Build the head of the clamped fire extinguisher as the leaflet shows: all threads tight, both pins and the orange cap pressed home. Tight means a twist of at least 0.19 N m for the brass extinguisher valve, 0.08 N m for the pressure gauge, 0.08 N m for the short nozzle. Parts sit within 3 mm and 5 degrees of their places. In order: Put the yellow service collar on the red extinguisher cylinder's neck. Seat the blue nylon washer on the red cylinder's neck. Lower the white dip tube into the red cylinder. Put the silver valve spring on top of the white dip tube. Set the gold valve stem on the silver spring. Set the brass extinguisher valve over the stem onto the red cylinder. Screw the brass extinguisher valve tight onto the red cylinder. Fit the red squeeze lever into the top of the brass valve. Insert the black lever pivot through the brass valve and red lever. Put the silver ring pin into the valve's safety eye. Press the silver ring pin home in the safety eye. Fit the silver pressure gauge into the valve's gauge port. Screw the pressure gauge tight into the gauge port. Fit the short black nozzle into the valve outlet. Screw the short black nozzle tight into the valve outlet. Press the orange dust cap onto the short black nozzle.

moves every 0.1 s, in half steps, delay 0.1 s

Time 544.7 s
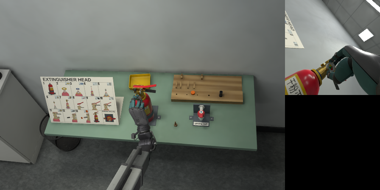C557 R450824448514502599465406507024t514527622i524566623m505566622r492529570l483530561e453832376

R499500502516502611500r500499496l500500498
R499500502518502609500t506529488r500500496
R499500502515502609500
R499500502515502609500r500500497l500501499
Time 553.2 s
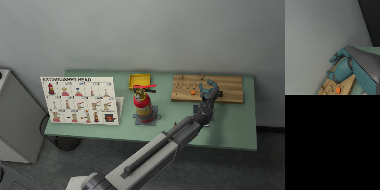C557 R537841475461533586592509539028t515526622i523569623m506569623r491531578l482532570e514816403

R550510515466460437500
R546516516464460440500
R544522515462460441500
R541528515461458443500
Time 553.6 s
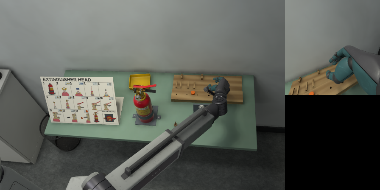C557 R548845477463571560573483566028t515526622i523569623m506569623r491531578l482532570e530810410

R536534516459456446500
R533540516456454449500
R527550514455454454500
R520554514457458458500
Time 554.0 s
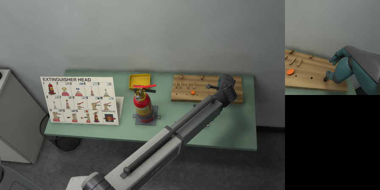C557 R556854479482596523538485591028t515526622i523569623m506569623r491531578l482532570e540805422

R511552509467468468500
R503544505478478482500
R500526503489490491500
hold
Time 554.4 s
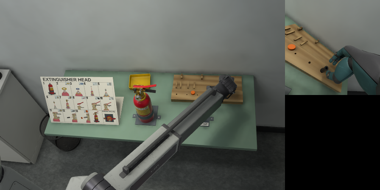C557 R559865480499600499516501599028t515526622i523569623m506569623r491531578l482532570e542807434

hold
hold
R500500500
hold
R497500500
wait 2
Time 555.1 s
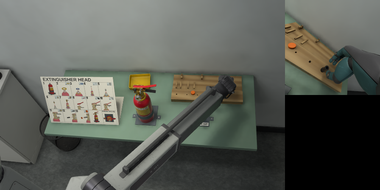C557 R559865480500600499516501599028t515526622i523569623m506569623r491531578l482532570e542808435

hold
R500506503500498500500
R501514506500496500500
R500522503
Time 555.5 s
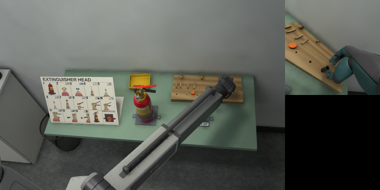C557 R559866480500600499515501599028t515526622i523569623m506569623r491531578l482532570e542808435

R499528502
R500530500
R502528501
R502516501
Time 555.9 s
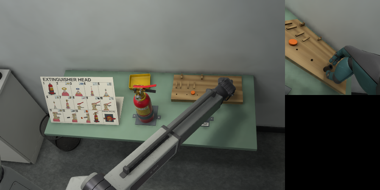C557 R559872480500600499514501599028t515526622i523569623m506569623r491531578l482532570e542813435

hold
hold
R498502499t500502500i500497500m500499500
Rt500505500i500494500m500496500
R500502500t500505500i500494500m500496500
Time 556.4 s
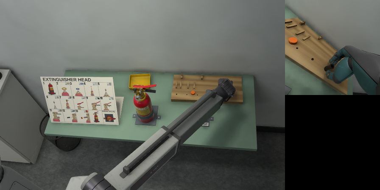C557 R559874480500600499514501599026t515527622i523568623m506568623r491531578l482532570e542815435

Rt500505500i500493499m500496500
Rt500504500i500494499m500496500
Rt500504500m500496500
Rt500504500i500497499m500496500
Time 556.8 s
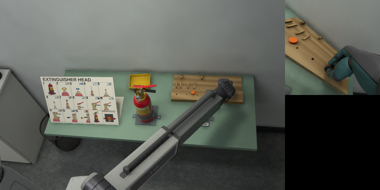C557 R559874480500600499514501599014t515533622i524560622m506563623r491531578l482532570e542816435

Rt500499500i500501500m500496500
Rt500500499m500499500
Rt501508497i499498500m500498499r500500499l501500499
R502498501t501512496i499495499m500497498r500499496l502499496
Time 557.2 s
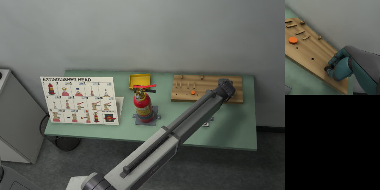C557 R559874480500600499514501599013t515533622i524560622m506561623r491531578l482532570e542816435

R502486501t501508497i500496499
R496468502500498500500t500508498i500495499m500495498r500499496l502499496
R481446508493492492500t500509497i499495499m499494498r500499496l501499496
R462428515486486486500t501510497i499495499r500499496l501499496
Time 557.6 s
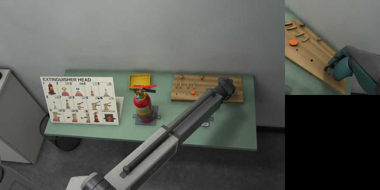C557 R558869480501600498513502599010t515535621i524559622m507561623r492530574l483531565e542813435

R436418523481482479500t501512496i499494498m499493497r500499496l501500496
R411418528478478477500m500493497r500499496l501500497
R395424526476476476500t502514495i499493498m500492497r500499496l501500497
R388430521478476477500t502516494i498493498m500491496r500499496l500500498
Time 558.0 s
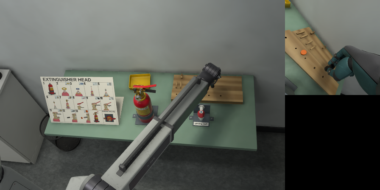C557 R543852485518597485499515599009t515536621i524558622m506560623r492529570l484530560e527795444

R382438516478478477500i498492498r500499496
R379444510479480475500r500500496l500501499
R377450506480482474500l500501499
R373456501480482474500
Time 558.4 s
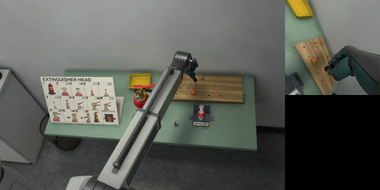C557 R518838487539588475488532594008t515536622i524557622m506560622r492528566l483530558e498782452

R373460495480480474500
R374464491483482473500r500501498
R373470485484482472500
R371476481485482470500
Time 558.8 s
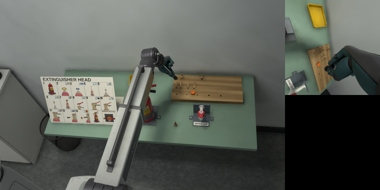C557 R491829486560574471484547587008t515536622i524557622m506560622r492529565l483531557e466775454

R372480477485482470500
R372484471487484469500
R374488465489482466500
R375492461490482464500
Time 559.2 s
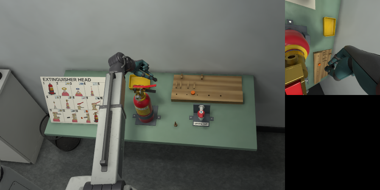C557 R463824480580554474486559579008t515536622i524557622m506560622r492529564l483531557e433775449

R379498456490482464500
R385502451490484461500
R396508444494484457500
R414512444497486456500
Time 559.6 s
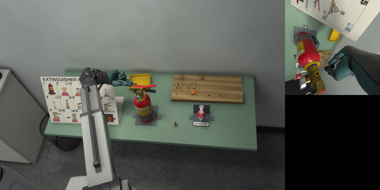C557 R437822470595526484494567574008t515536622i524557622m506560622r492529564l483531557e402782438

R458512456499492463500
R501508473500500472500
R516506487500502484500
hold
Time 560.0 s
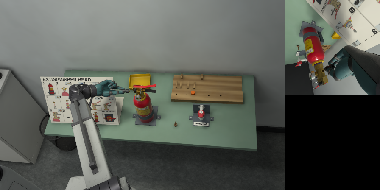C557 R430823462599501488508567574008t515536622i524557622m506560622r492529564l483531557e387794427

hold
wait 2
R504500501
R506500502
R506500502
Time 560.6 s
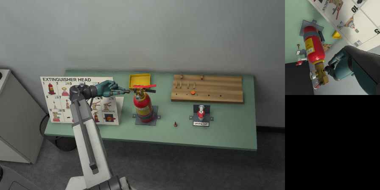C557 R430823462599500488508567574008t515536622i524557622m506560622r492529564l483531557e387795427

hold
hold
R510500500498500499500
R517502498500500497500
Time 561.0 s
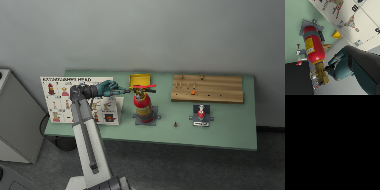C557 R431823462599500488508567573008t515536622i524557622m506560622r492529564l483531557e388795427

R520502498500500497500
R521500499500500497500
R520500498
R517500498
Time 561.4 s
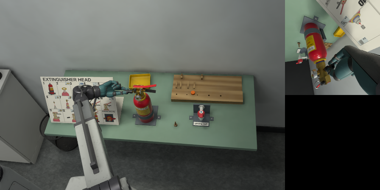C557 R435824461599498488510567573008t515536622i524557622m506560622r492529564l483531557e390796427

R510500500
hold
hold
R504500501525500497500t501517493m500490495
R504502501553500494500t501516494m500490496l501500500
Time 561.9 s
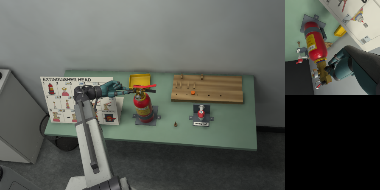C557 R436824461599498488510567573008t515536622i524557622m506560622r492529564l483531557e392797426

R504502501574498491500t502518492i498492497m500489495
R504502501590498488500
R504502501595500487500t503518493
R505502504598500487500
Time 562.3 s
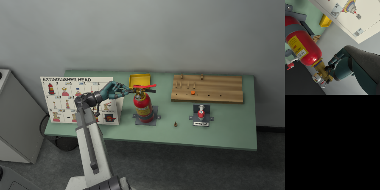C557 R436824461599498488513521597008t514536621i523557622m507561623r492529564l483531556e392807419

R505502504598500487500
R505502504595500487500
R505500504583500487500
R503500503564500490500t504518493
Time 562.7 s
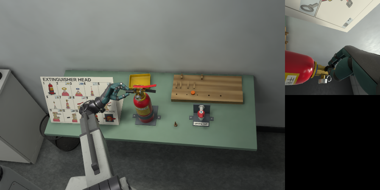C557 R436824462599498486511450586008t514536621i523557621m507561622r492529564l483531556e391824422

R503502503536500493500
R504500501513500497500
R504500501
hold
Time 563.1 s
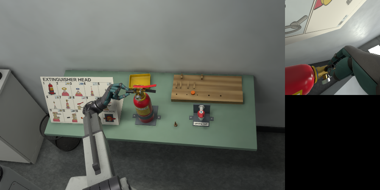C557 R436824462599497486508426567008t514536622i523557621m507560622r492529564l483531556e392831427

Rt504514495i499494499m499491497
R502500501t501505499i500498500m500497499
Rt500499500i500500499m500501500r500500501
Ri500502500r500500501
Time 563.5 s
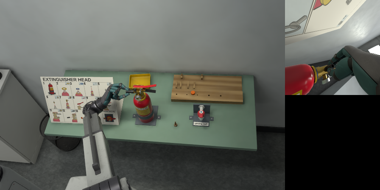C557 R436824462599497486508426567009t514536622i524558622m507561623r492529564l483531556e391831427

Rt500499499i500503500r500500499
Ri500504501m500501500r500500499
R502500501496500502500t500497500i500503500m500503500
R500500500472500506500t500493500i500505500m500506500r500500503l500499503
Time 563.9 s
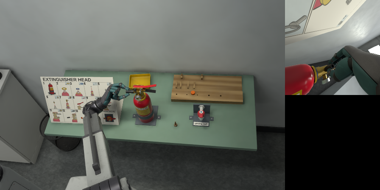C557 R436824462599497485508427567014t514534621i524562623m507563623r493529565l483531556e391831427

R497496497444498512500t501494501i500506500r499501505l499500505
R497496497419498514500r499501505l499501510
R500498500403500515500t501499500m499500500l500501507
R502498501398500515500r500501503l500501503
